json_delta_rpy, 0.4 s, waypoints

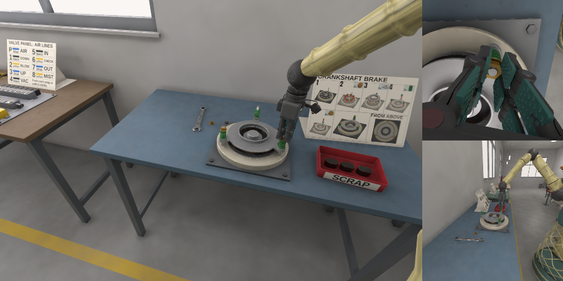R 652 -460 144, 0 1 -100, -64 77 1, 15. Base. Camera 132 -24 609, 75 -22 -62, -28 -96 0

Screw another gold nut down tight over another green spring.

{"arm": {"position": {"x": -0.8, "y": -1.6, "z": 0.6}, "rotation": {"roll": -0.9, "pitch": -0.2, "yaw": -51.3}, "grip": 0.00}, "base": {"forward": -0.4, "left": 0.1, "turn_left": 0.0}}
